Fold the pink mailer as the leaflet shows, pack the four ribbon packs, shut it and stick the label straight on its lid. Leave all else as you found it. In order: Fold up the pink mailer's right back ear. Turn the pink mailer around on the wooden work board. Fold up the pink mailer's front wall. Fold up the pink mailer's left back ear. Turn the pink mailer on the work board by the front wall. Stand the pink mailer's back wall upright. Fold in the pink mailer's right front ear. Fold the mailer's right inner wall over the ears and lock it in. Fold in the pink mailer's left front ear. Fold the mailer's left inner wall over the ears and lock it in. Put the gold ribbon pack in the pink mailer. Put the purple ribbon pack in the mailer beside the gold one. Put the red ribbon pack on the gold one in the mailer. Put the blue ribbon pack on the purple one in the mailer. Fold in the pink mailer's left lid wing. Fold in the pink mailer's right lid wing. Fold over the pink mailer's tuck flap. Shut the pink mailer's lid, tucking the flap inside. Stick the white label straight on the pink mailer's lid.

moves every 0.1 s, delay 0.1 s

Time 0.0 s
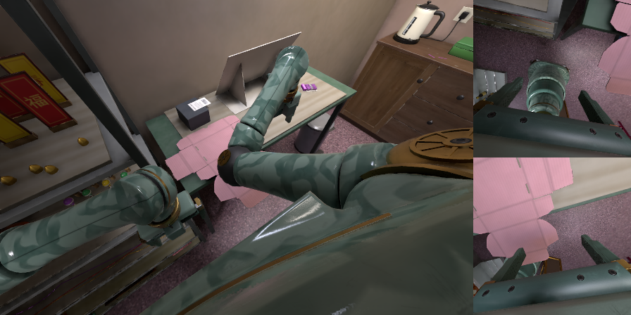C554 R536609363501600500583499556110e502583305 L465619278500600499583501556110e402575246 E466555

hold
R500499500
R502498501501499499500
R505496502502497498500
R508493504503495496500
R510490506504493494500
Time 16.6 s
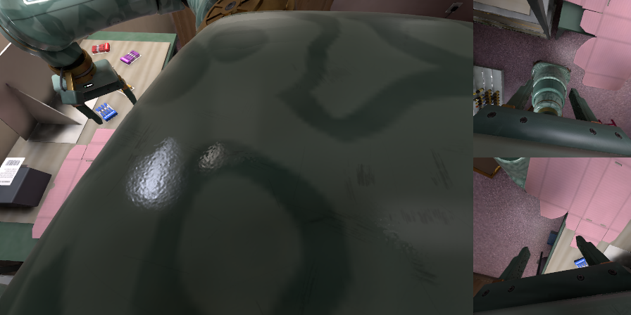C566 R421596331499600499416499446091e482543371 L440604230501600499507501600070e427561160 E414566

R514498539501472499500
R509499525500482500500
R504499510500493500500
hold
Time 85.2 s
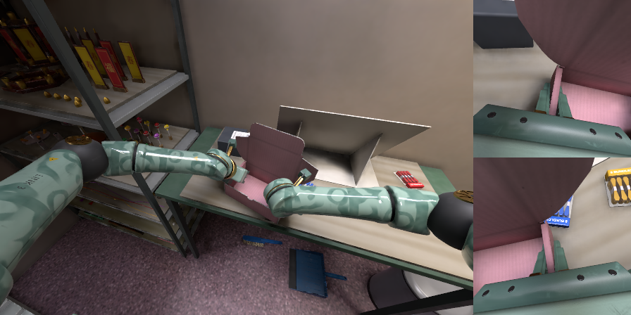C543 R550629339536578551582499443009e593565286 L505629366536577553583499445010e423559314 E511543

L500517501500499500500
L500510501
L500504501
L500502501
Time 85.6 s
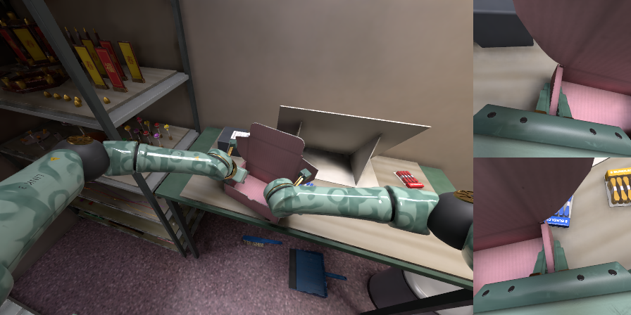C543 R550629339536578551582499443009e593565286 L505629365535578552584500445010e424559314 E511543

hold
hold
R502501500 L501501501501499500490
R501500501502498498500 L499501501
R497500506502494498500 L491501500501494499500
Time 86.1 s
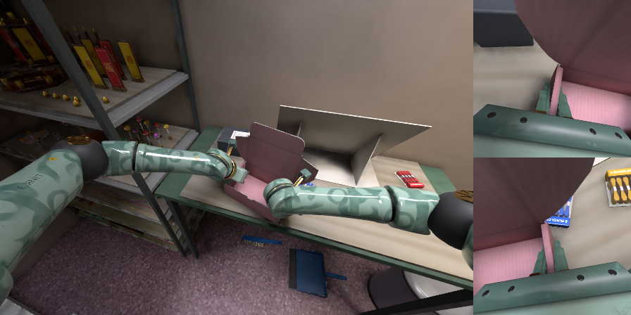C543 R549629338536578551582499443009e593565285 L505629365535578552584500445009e423559313 E511543

R491500512502489498500 L482501498500489500500
R487500515501487498500 L476501498500487500500
R487500515502488499500e495496503 L477501498500488500500
R491501509502492499500 L485501499500492500500
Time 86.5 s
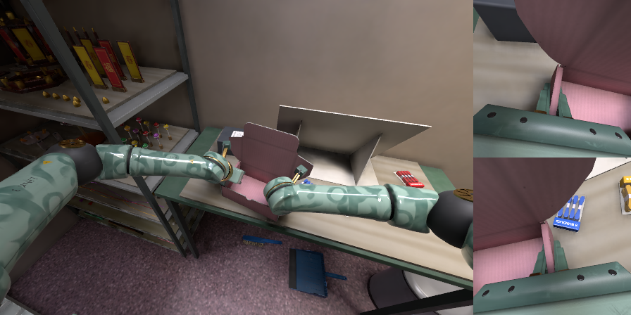C543 R547629342531578555587499452009e592564286 L500629364530577556589499453009e419561312 E511543

R497501503
hold
R499501500501499499500
hold
hold
